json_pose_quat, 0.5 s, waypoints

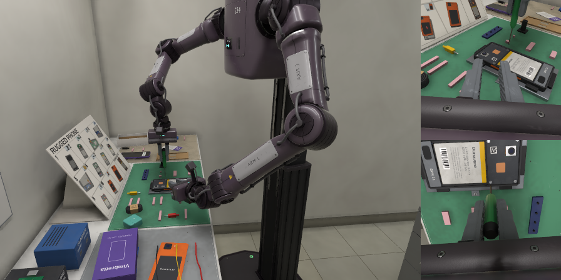R 362 -169 116, 0 0 -100, 98 -17 0, 14. L 354 6 90, 31 -93 -21, -95 -31 0, 20. Base. Camera 504 862 562, -30 -89 -34, -95 32 0
{"right": {"position": [0.362, -0.169, 0.116], "rotation": [0.001, -0.766, -0.642, -0.001], "gripper": 0.014}, "left": {"position": [0.354, 0.006, 0.090], "rotation": [0.370, 0.630, -0.454, 0.509], "gripper": 0.020}, "base": [0.000, 0.000, 0.000]}

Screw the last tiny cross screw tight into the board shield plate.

{"right": {"position": [0.361, -0.169, 0.113], "rotation": [-0.001, -0.690, -0.724, -0.004], "gripper": 0.000}}
